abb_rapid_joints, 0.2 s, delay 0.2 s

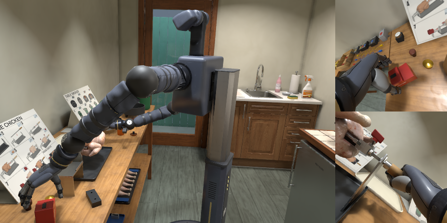R joints 37 5 -66 60 -103 -15 139, 631 134 82, 60 48 -63, 47 43 77, 0, tips 48 81 83, 20 39 67, 6 37 65, -9 35 64, -20 32 58. L joints 63 108 -107 95 41 -25 81, 286 697 101, 0 0 -100, -64 -77 0, 84, tips 15 3 124, 21 -96 126, 4 -96 125, -13 -97 122, -28 -96 107. Torso joints 825. Base. Camera -394 1115 613, 45 -85 -27, -88 -48 4
T_ROB_R: MoveAbsJ [37.0,5.3,-66.3,60.1,-102.6,-15.5,139.0], vmax, fine, tool0;
T_ROB_R: g_MoveTo 0.0;
T_ROB_R: Set_thumb [48.1,81.1,83.3];
T_ROB_R: Set_index [19.7,39.1,66.5];
T_ROB_R: Set_middle [6.5,36.8,64.6];
T_ROB_R: Set_ring [-9.4,35.5,63.6];
T_ROB_R: Set_little [-19.9,32.0,58.0];
T_ROB_L: MoveAbsJ [63.3,107.5,-107.3,95.4,40.9,-24.8,81.2], vmax, fine, tool0;
T_ROB_L: g_MoveTo 83.8;
T_ROB_L: Set_thumb [14.9,2.6,124.4];
T_ROB_L: Set_index [20.9,-96.3,125.7];
T_ROB_L: Set_middle [3.9,-96.0,124.9];
T_ROB_L: Set_ring [-12.6,-96.9,121.7];
T_ROB_L: Set_little [-27.8,-95.9,106.6];
Set_torso [825.4];
Set_base [0.0,0.0,0.0];

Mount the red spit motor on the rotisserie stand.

T_ROB_R: MoveAbsJ [37.9,6.2,-68.3,60.5,-103.6,-16.4,143.1], vmax, fine, tool0;
T_ROB_R: Set_thumb [46.0,87.5,75.8];
T_ROB_R: Set_index [20.6,40.2,59.7];
T_ROB_R: Set_middle [7.8,40.4,60.0];
T_ROB_R: Set_ring [-9.9,38.8,61.6];
T_ROB_R: Set_little [-19.3,34.8,55.7];
T_ROB_L: MoveAbsJ [68.3,101.7,-118.7,90.1,28.3,-21.7,96.0], vmax, fine, tool0;
T_ROB_L: g_MoveTo 83.0;
T_ROB_L: Set_thumb [14.7,2.2,124.0];
T_ROB_L: Set_index [20.8,-96.4,124.8];
T_ROB_L: Set_middle [3.9,-95.8,124.9];
T_ROB_L: Set_ring [-12.6,-96.7,121.8];
T_ROB_L: Set_little [-28.1,-97.3,106.4];
